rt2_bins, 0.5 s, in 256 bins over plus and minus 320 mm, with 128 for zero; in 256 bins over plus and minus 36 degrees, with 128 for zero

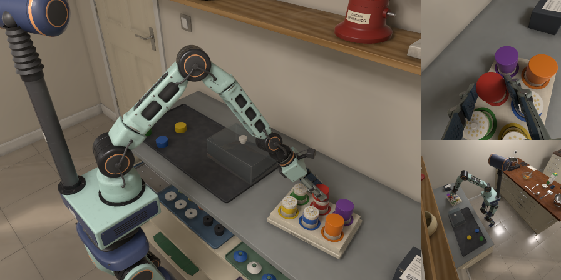R 576 -380 940, 48 -45 -76, -68 -73 0, 56. Base. Camera -310 -869 1865, 52 62 -59, 75 -66 -5

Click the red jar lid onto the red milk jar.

0 130 126 123 132 132 128 169 128 128 128
